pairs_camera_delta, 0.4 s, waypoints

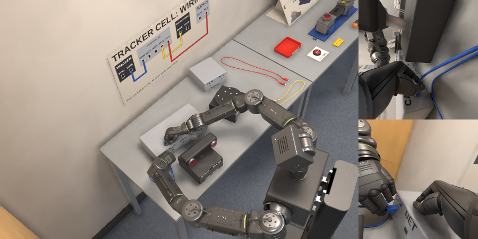R -62 126 1898, -41 80 45, -91 -35 -21, 0, tips 16 42 101, 13 47 106, 6 38 52, -8 36 47, -18 35 42. L -62 212 1888, -24 16 96, -78 56 -29, 0, tips 15 -37 104, 14 -46 106, 6 -38 53, -9 -36 47, -18 -35 43. Base. Camera 1663, -11 -60 -79

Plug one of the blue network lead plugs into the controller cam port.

R: position x=+1 y=+6 z=+8 rotation rx=+0.1 ry=+0.7 rz=-0.5 thumb thumb_x=-1 thumb_y=+8 thumb_z=-3 index index_x=+5 index_y=-24 index_z=-10 middle middle_x=+0 middle_y=+0 middle_z=+0 ring ring_x=+0 ring_y=+0 ring_z=+0 little little_x=+1 little_y=-1 little_z=+1 | L: position x=+2 y=+1 z=-1 rotation rx=+0.1 ry=+0.0 rz=-0.1 grip=+1 thumb thumb_x=+0 thumb_y=-15 thumb_z=-7 index index_x=+2 index_y=+17 index_z=-8 middle middle_x=+0 middle_y=+0 middle_z=-1 ring ring_x=+0 ring_y=+1 ring_z=+1 little little_x=+0 little_y=+0 little_z=+0 | base forward=+0 left=+0 turn_left=+0.0
